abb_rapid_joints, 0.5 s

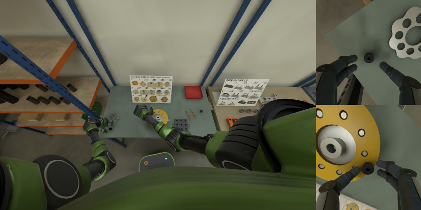R joints -36 17 63 -39 -86 -77, 501 -2 908, 0 2 -100, -46 89 1, 35, tips 0 -27 145, 12 25 146, -12 26 146. L joints 30 7 70 38 -70 94, 480 381 871, -3 3 -100, 71 -70 -5, 48, tips 0 33 145, 12 -32 146, -12 -32 146. Torso joints 839. Base. Head -11 60. Camera 99 -10 1828, 49 -9 -87, -19 -98 0
T_ROB_R: MoveAbsJ [-35.6,16.8,62.7,-38.9,-86.4,-76.7], vmax, fine, tool0;
T_ROB_R: g_MoveTo 35.1;
T_ROB_R: Set_thumb [0.0,-26.6,145.2];
T_ROB_R: Set_index [11.5,25.4,146.2];
T_ROB_R: Set_middle [-11.5,25.9,146.1];
T_ROB_L: MoveAbsJ [29.6,7.1,69.6,38.5,-70.1,94.2], vmax, fine, tool0;
T_ROB_L: g_MoveTo 47.9;
T_ROB_L: Set_thumb [0.0,33.4,145.3];
T_ROB_L: Set_index [11.5,-31.8,146.3];
T_ROB_L: Set_middle [-11.5,-31.5,146.2];
Set_torso [838.8];
Set_base [0.0,0.0,0.0];
Set_head [-10.7,60.1];

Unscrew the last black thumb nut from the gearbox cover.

T_ROB_R: MoveAbsJ [-28.7,32.3,38.1,-6.9,-109.8,-10.3], vmax, fine, tool0;
T_ROB_R: g_MoveTo 35.6;
T_ROB_R: Set_thumb [0.0,-26.9,144.8];
T_ROB_R: Set_index [11.5,25.6,146.2];
T_ROB_L: MoveAbsJ [29.6,7.0,69.8,38.5,-70.2,94.3], vmax, fine, tool0;
T_ROB_L: g_MoveTo 48.3;
T_ROB_L: Set_thumb [0.0,33.6,145.4];
T_ROB_L: Set_index [11.5,-31.9,146.2];
T_ROB_L: Set_middle [-11.5,-31.6,146.2];
Set_base [0.1,0.1,0.0];
